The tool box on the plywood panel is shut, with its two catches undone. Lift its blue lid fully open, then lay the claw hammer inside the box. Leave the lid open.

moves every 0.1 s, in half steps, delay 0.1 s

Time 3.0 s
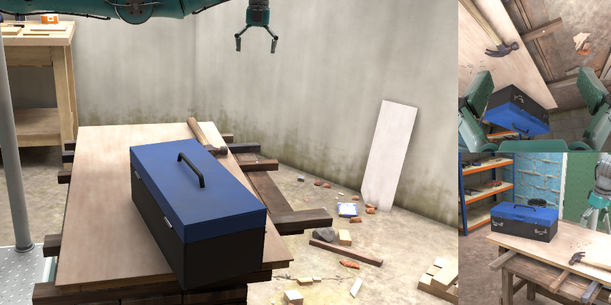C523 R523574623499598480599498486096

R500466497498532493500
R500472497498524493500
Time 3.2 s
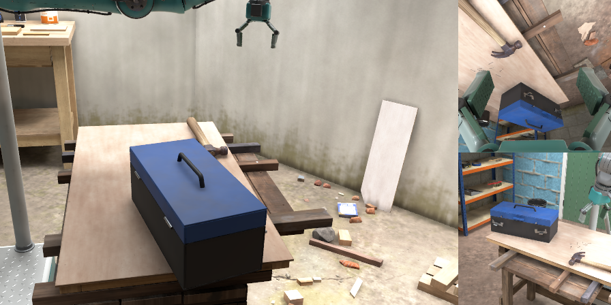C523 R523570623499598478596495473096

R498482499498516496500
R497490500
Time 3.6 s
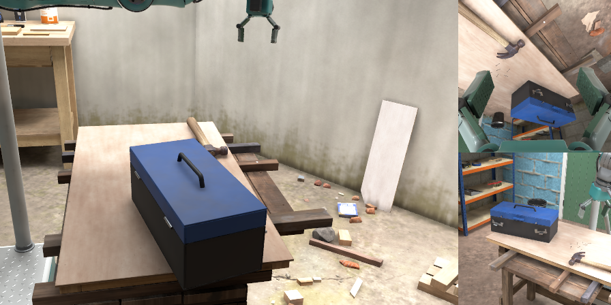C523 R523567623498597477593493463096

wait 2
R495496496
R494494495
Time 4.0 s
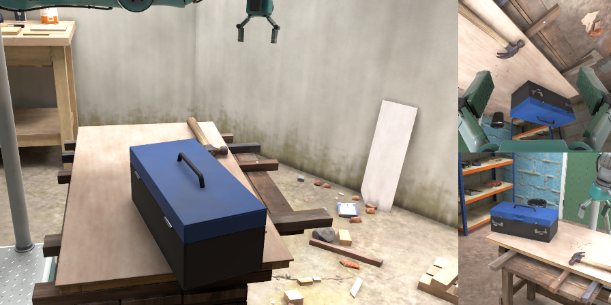C523 R523567623499597477593493463096

hold
hold
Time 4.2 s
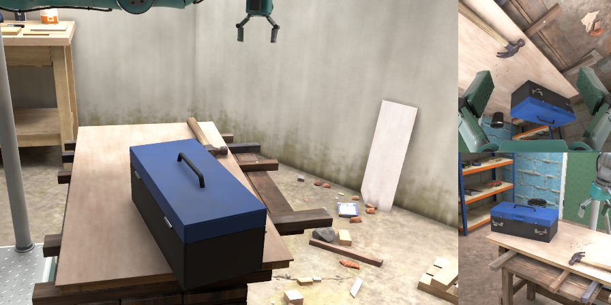C523 R523567623499597477593493463096

hold
R504508471498494499500
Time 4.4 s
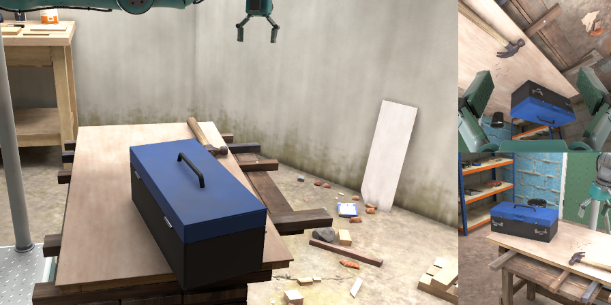C523 R523567623498597477593493463096

R512520439496488499500
R515532415494484498500
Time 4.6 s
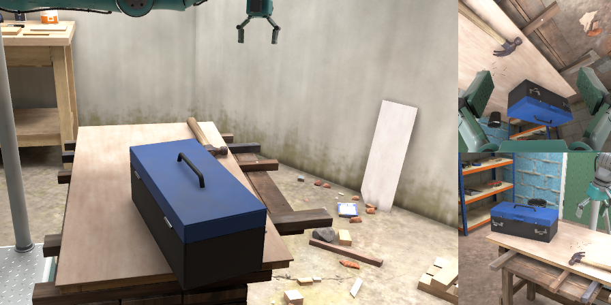C523 R524569616500597476594492468096

R514532403492480497500
R510534395492480497500
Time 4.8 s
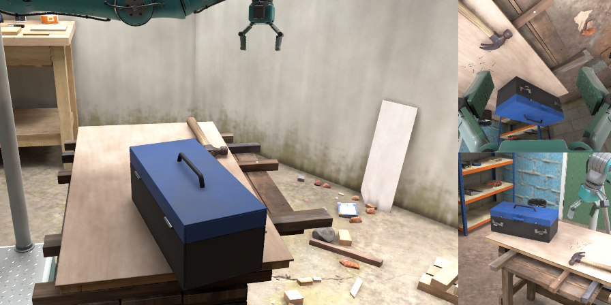C523 R526572609502597474596491473096

R504532394491480498500
R498532392490480500500
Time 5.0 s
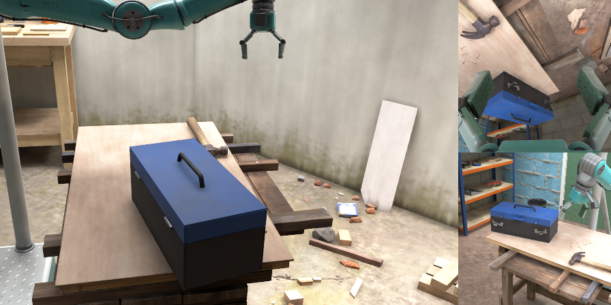C523 R527576598505596472597489481096

R492528392490482500500
R488526392492484501500
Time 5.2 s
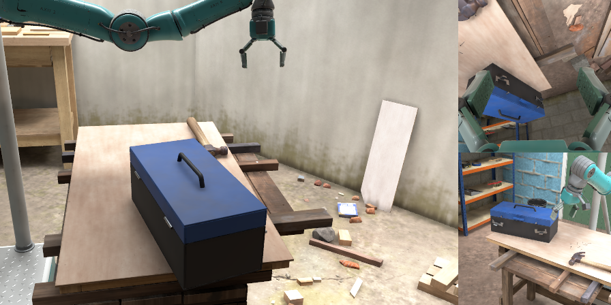C523 R527580586507595469599489489096

R482524393492484501500
R478522392489482502500
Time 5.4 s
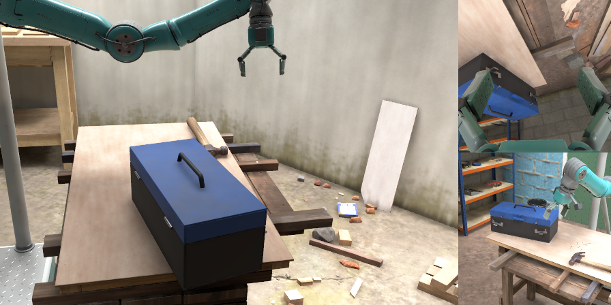C523 R525583574509594467599489495096

R472520393489482502500
R468518395488484503500
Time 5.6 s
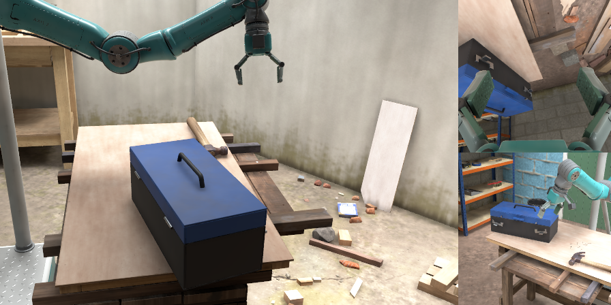C523 R523585562511593464599489503096

R463518398489486505500
R457516399488486503500
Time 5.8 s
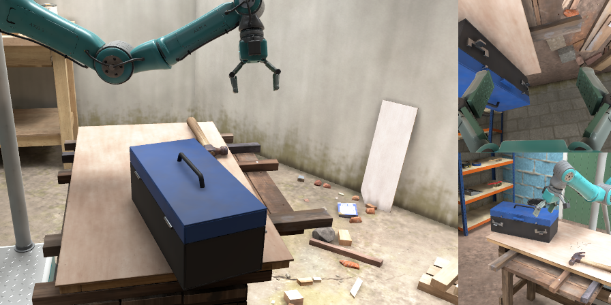C523 R519588551512591461599491509096

R453514399488486503460
R449512401486486505460
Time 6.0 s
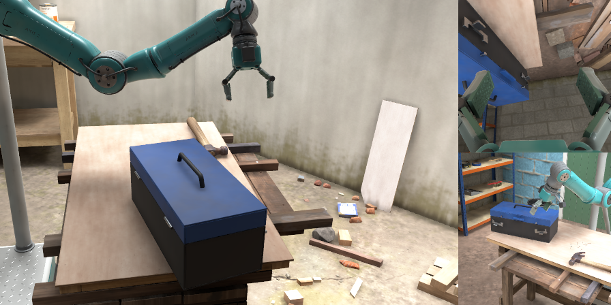C523 R515590540513590458599492515096

R445510403486484505460
R440508406486484505500
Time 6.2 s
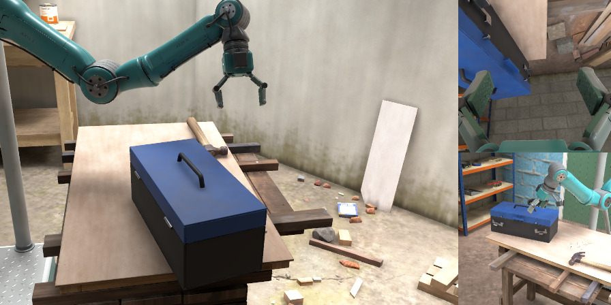C523 R509591529514588454598495521096

R435506410486486505500
R431504412484486505460
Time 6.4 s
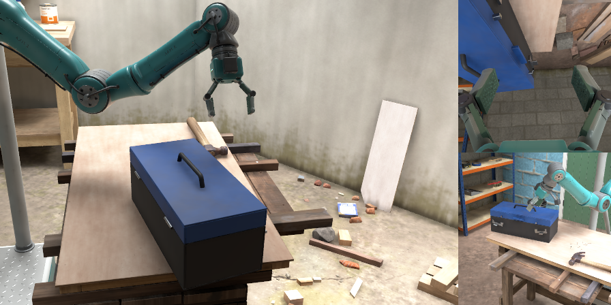C523 R502592519516586451596498527078

R428504415484484505467
R426502418484484505500
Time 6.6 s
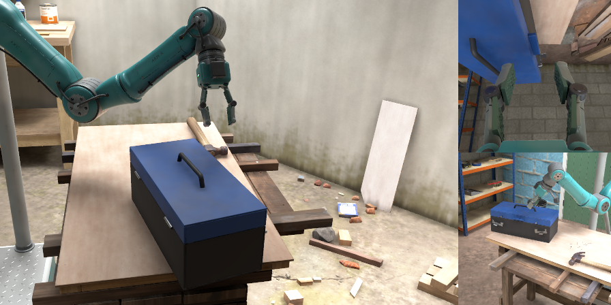C523 R495593509517583447594501533040

R427500424485486504500
R437500437488488503500
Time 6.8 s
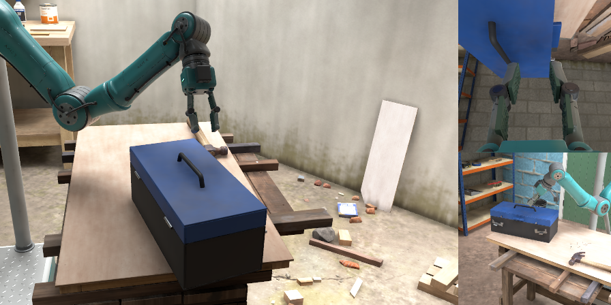C523 R487593501519580444592505538036

R453500453490492503500
R473498475493496502500
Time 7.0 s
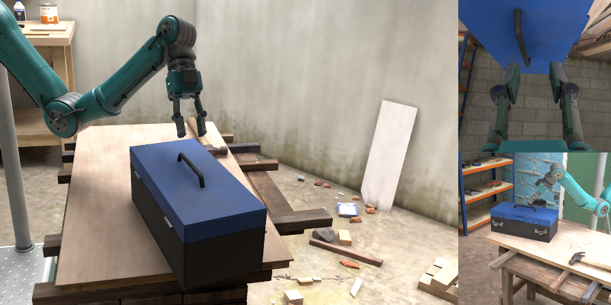C523 R481594494521578441590508542036

hold
R497496500
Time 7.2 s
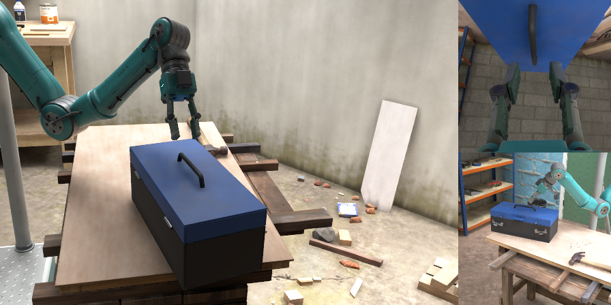C523 R478594492521577440590509543036

hold
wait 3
R500496503
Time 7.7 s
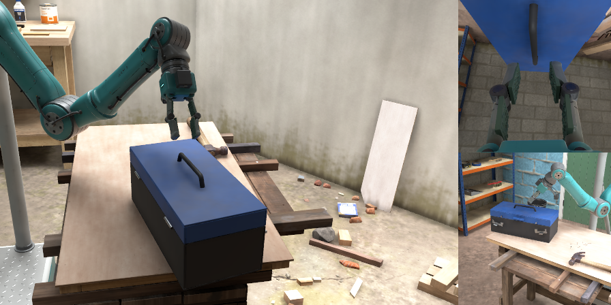C523 R478594492521577440590509543036

hold
hold
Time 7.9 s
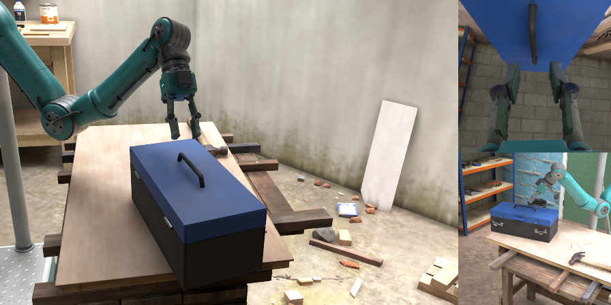C523 R479594492521577440590509543036

hold
R500518483501500498500
R503540465
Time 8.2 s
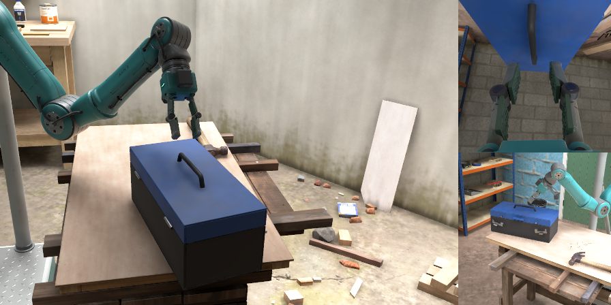C523 R479594492521577440590509543036

R507548460
R509544464
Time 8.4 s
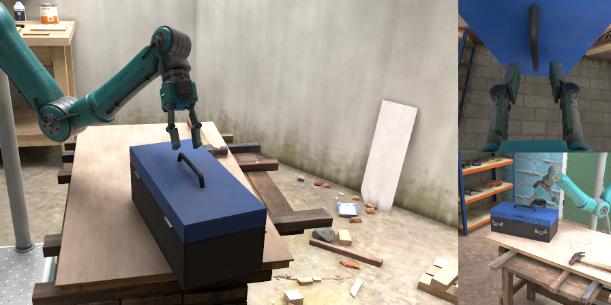C523 R480599488521578440590509543036

R507536470
R507528478
